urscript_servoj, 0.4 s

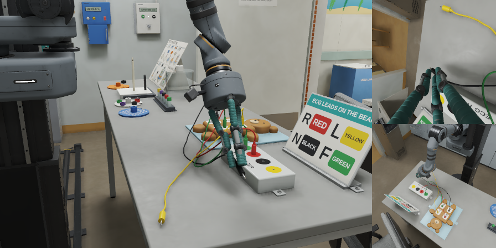R joints -83 -7 58 103 -77 45 -6, 245 528 935, 57 0 -82, -49 -80 -34, 15. Torso joints 887. Base. Camera 858 208 1232, -91 29 -30, 30 95 0
servoj([-1.4475, -0.1264, 1.0105, 1.8016, -1.3371, 0.7843, -0.1028])
rq_move(226)
set_torso([0.887])
set_base([0.000, 0.000, 0.0000])

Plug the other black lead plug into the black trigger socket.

servoj([-1.3740, -0.0492, 0.8928, 1.7083, -0.7622, 0.6313, -0.6399])
rq_move(255)
set_base([0.000, 0.000, -0.0001])
